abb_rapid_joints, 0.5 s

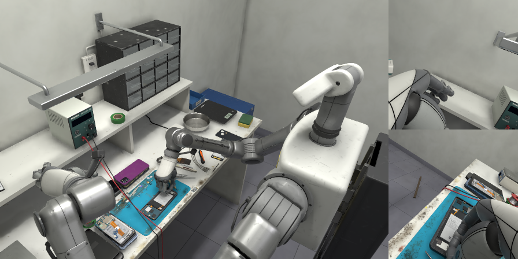R joints 35 14 -35 98 64 -88 -34, 536 31 11, -13 1 -99, -7 100 2, 0, tips 19 44 122, 20 56 123, 7 47 79, -11 43 70. L joints 12 63 28 114 -111 70 -111, 574 404 396, 52 -64 -57, -81 -59 -8, 104, tips 9 10 133, 25 -112 135, 7 -113 135, -11 -113 131. Torso joints 689. Camera -2 705 964, 44 -68 -59, -82 -57 5
T_ROB_R: MoveAbsJ [35.2,13.7,-34.9,97.9,64.0,-88.4,-33.8], vmax, fine, tool0;
T_ROB_R: g_MoveTo 0.0;
T_ROB_R: Set_thumb [18.6,43.6,121.7];
T_ROB_R: Set_index [19.7,56.2,122.7];
T_ROB_R: Set_middle [7.2,46.7,79.3];
T_ROB_R: Set_ring [-10.8,43.4,70.5];
T_ROB_L: MoveAbsJ [11.8,62.6,28.5,114.4,-111.4,70.2,-110.8], vmax, fine, tool0;
T_ROB_L: g_MoveTo 103.7;
T_ROB_L: Set_thumb [8.8,9.9,133.1];
T_ROB_L: Set_index [24.9,-112.5,134.8];
T_ROB_L: Set_middle [6.5,-112.5,135.3];
T_ROB_L: Set_ring [-11.3,-113.2,131.3];
Set_torso [688.8];

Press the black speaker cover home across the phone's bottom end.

T_ROB_R: MoveAbsJ [34.9,13.6,-35.3,96.8,63.7,-87.6,-34.7], vmax, fine, tool0;
T_ROB_R: Set_thumb [19.7,53.9,118.7];
T_ROB_R: Set_index [21.8,47.0,118.4];
T_ROB_R: Set_middle [7.2,46.8,73.6];
T_ROB_R: Set_ring [-10.8,43.1,65.3];
T_ROB_L: MoveAbsJ [12.1,62.6,28.2,114.1,-111.4,70.2,-110.8], vmax, fine, tool0;
Set_torso [688.0];
